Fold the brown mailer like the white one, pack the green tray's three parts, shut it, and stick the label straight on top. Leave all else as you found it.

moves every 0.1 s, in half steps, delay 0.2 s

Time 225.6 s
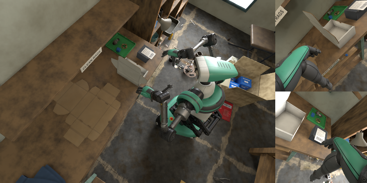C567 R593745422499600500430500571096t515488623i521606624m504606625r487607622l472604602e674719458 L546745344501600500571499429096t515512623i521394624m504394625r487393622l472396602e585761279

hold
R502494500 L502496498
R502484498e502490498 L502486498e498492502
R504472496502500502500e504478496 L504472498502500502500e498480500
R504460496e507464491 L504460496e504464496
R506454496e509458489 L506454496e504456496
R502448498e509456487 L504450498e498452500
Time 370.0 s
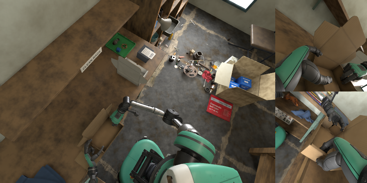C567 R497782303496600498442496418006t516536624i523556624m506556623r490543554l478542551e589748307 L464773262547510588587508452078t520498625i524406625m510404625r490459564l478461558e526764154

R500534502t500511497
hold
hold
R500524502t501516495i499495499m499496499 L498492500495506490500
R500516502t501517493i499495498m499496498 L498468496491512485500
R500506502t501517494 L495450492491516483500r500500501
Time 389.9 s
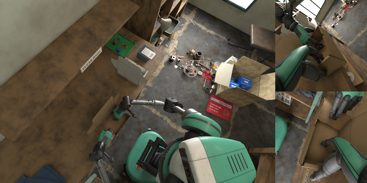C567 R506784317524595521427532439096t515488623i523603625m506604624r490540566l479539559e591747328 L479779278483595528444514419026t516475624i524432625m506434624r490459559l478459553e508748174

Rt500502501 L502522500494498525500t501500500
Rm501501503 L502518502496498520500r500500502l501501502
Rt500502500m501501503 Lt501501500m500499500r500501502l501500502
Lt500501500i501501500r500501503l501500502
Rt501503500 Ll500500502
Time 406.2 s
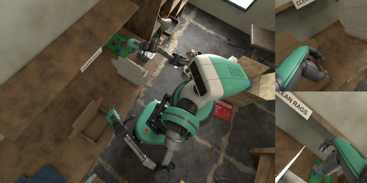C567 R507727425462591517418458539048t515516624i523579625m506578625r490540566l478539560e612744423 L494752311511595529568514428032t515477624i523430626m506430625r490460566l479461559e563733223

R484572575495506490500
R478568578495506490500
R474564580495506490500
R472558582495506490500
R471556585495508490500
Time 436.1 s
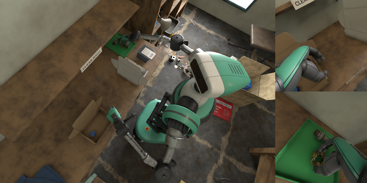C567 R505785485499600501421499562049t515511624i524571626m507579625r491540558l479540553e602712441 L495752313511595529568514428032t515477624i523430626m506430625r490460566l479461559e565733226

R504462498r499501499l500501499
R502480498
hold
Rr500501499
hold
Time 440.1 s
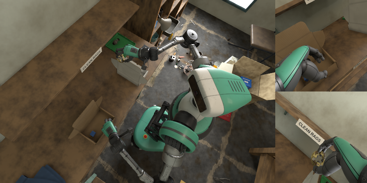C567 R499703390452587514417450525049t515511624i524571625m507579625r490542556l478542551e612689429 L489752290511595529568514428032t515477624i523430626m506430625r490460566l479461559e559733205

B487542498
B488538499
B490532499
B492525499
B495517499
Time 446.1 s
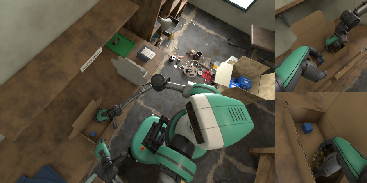C567 R470787307499600500401499489065t515505625i524583626m507587625r490541558l478540554e562717357 L481752261511595529567514428032t515477624i523430626m506430625r490460566l479461559e551733174

Rr500500502l501499504
R500498500r500500502l500500502
Rr500500502l500500502
R500494500r500500502
R502476502r500500502
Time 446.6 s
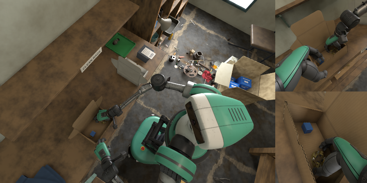C567 R470787307499600500401499489066t515506625i524587626m507587625r490540564l479539559e562717357 L481752261511595529567514428032t515477624i523430626m506430625r490460566l479461559e551733174

R504454502
R504442502
R506438504500502500500
R517422507500504504500e509462533
R533408513499508508500e520454553
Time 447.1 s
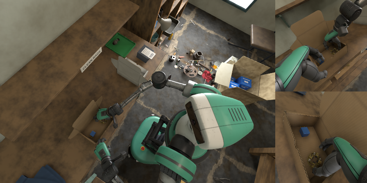C567 R470777308499600500401499489066t515506625i524587626m507587625r490540566l479539560e562714360 L481752261511595529567514428032t515477624i523430626m506430625r490460566l479461559e551733174

R556410526499512514500
R573424536501518518500
R568426551502520520500
R549422564502520520500
R526418574501518518500
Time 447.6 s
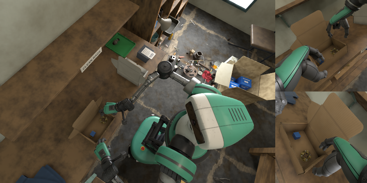C567 R483756314486599501401486501066t515506625i524587626m507587625r490540566l479539560e570705374 L481752261511595529567514428032t515477624i523430626m506430625r490460566l479461559e551733174

R510418577501516516500e547466542
R502418578501516514500e543464537
R504418578501516514500e543468531
R510420577501516516500e547474530
R514416577503516518500e550472528
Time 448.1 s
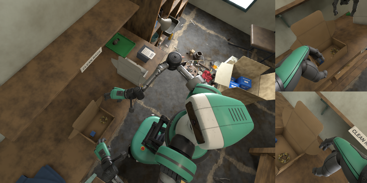C567 R487734334471596505406470516066t515506625i524587626m507587625r490540566l479539560e584698387 L481752261511595529567514428032t515477624i523430626m506430625r490460566l479461559e551733174

R516418575505518516500
R516416575505518516500
R516420573505518518500
R511424569505516516500
R507454544505510510500
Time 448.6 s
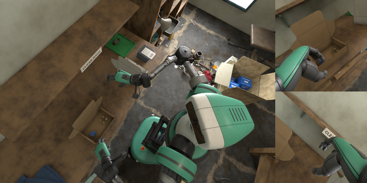C567 R491712354458590514415456529066t515506625i524587626m507587625r490540566l479539560e596691394 L481752261511595529567514428032t515477624i523430626m506430625r490460566l479461559e551732174

hold
R500500500
R498500498
hold
B502494500
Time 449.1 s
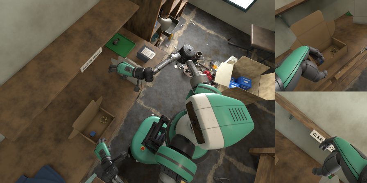C567 R492703362454586519420450532066t515506625i524587626m507587625r490540566l479539560e601689396 L481752261511595529567514428032t515477624i523430626m506430625r490460566l479461559e551732174

B506483500
B510471501
B514461501
B518451500
R502500506498500500500 B520444500
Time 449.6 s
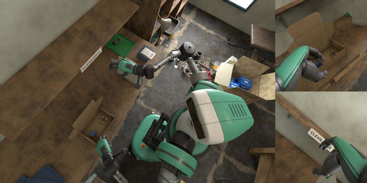C567 R493703369454586520420450532066t515506625i524587626m507587625r490540566l479539560e602689403 L483752269511595530568515428032t515477624i523430626m506430625r490460566l479461559e552732180

B521440501
B522439501
B522439501
B521442501
B519447501
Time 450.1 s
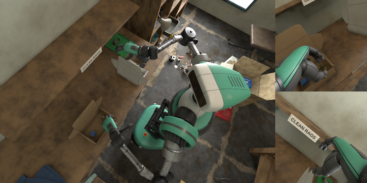C567 R501703405454587519420450532066t515506625i524587626m507587625r490540566l479539560e610689440 L491752305511595529568514428032t515477624i523430626m506430625r490460566l479461559e561732217

B516455500
B512464500
R499498492 B509475500
B505487501
hold
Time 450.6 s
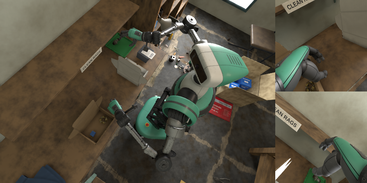C567 R506703429453587518420450532066t515506625i524587626m507587625r490540566l479539560e615689463 L496752328511595529568514428032t515477624i523430626m506430625r490460566l479461559e566732240

hold
hold
hold
hold
hold
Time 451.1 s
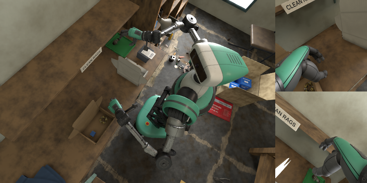C567 R506703428454587519419450532066t515506625i524587626m507587625r490540566l479539560e615689464 L496752328511595529568515428032t515477624i523430626m506430625r490460566l479461559e566732241

hold
hold
hold
Re494534498
Re488564495
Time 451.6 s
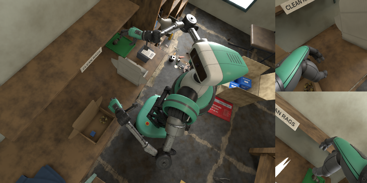C567 R506703429454587519420450532066t515506625i524587626m507587625r490540566l479539560e615689464 L496752328511595529568514428032t515477624i523430626m506430625r490460566l479461559e566732241

Re483576489
R500498500e481580483
Re476580476
Re476578470
Re477576464
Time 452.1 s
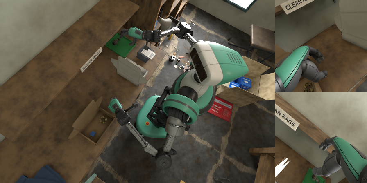C567 R506703429454587518419450532066t515506625i524587626m507587625r490540566l479539560e612704462 L496752328511595529568514428032t515477624i523430626m506430625r490460566l479461559e566732241

Re474576456
Re474576448
R498500500500500502500e471574440
Re471568432
Re470562426
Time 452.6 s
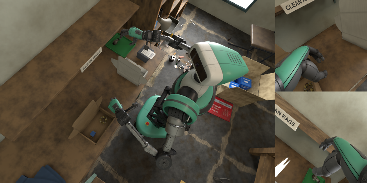C567 R506703429454587518419450532066t515506625i524587626m507587625r490540566l479539560e605724451 L496752328511595529568514428032t515477624i523430626m506430625r490460566l479461559e566732241

R500498500e477542442
Re490520471
hold
hold
R521536508502506500500
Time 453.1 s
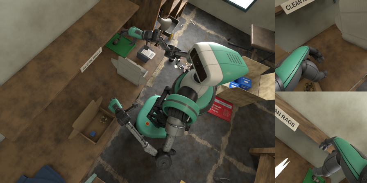C567 R506703429453587518419450532066t515506625i524587626m507587625r490540566l479539560e599737436 L496752328511595529568514428032t515477624i523430626m506430625r490460566l479461559e566732241

R540574519502512502500
R540594529502514502500
R529594536500512500500
R514592545500510498500
R500588554498510498500
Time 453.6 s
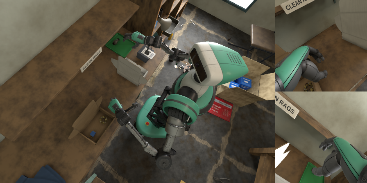C567 R513718433454586523423449537066t515506625i524587626m507587625r490540566l479539560e610745437 L496752328511595529568514428032t515477624i523430626m506430625r490460566l479461559e566732241

R485582561498508496500
R473572568498508496500
R464562575498506496500
R458556578498506496500e487488513
R454550580498506494500
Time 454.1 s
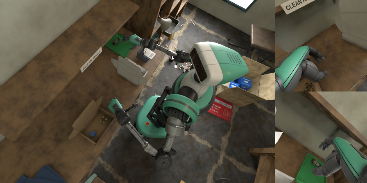C567 R509742451459588525424452545066t515506625i524587626m507587625r490540566l479539560e623750436 L496752328511595529568514428032t515477624i523430626m506430625r490460566l479461559e566732241

R452546582496506494500
R452544582496506496500
R454544582498506496500
R456546582498506496500
R456546580498506496500
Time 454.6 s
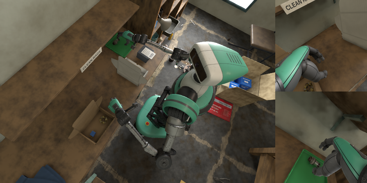C567 R498755473465591524425458550066t515506625i524587626m507587625r490540566l479539560e614745439 L496752328511595529568514428032t515477624i523430626m506430625r490460566l479461559e566733241

R459550567498506498500
R464550551498504498500
R478532526
hold
R498498500
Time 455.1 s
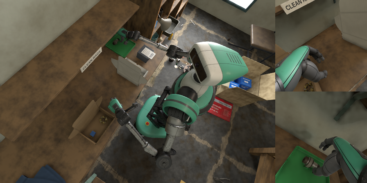C567 R489768489469592523425462554066t515506625i524587626m507587625r490540566l479539560e603739439 L496752328511595529568514428032t515477624i523430626m506430625r490460566l479461559e566733241

R500498500
hold
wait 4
L500500502
hold
hold
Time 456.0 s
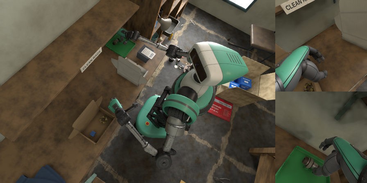C567 R489768489468592523425461554066t515506625i524587626m507587625r490540566l479539560e603739439 L496752328511595529568514428032t515477624i523430626m506430625r490460566l479461559e566732241

hold
R492528501495504492500t500504500i499497500m500495500
R482556503489508487500
R482560503491506489500t500504500
R486546505i500500499
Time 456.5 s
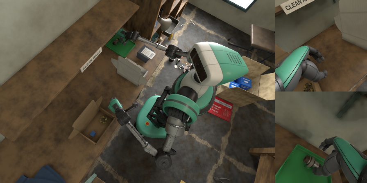C567 R488772489472594521425465556063t515508625i524585626m507585625r490540566l479539560e601738438 L496752329511595529568514428032t515477624i523430626m506430625r490460566l479461559e566732241

R491538507t500511499i500496499m499494499r500500498l500500498
R492534507t500501500i500500499m500499500r499500500l501500500
R496522504i500499500m500501500 L502498500
Rr500500501l500500501
hold
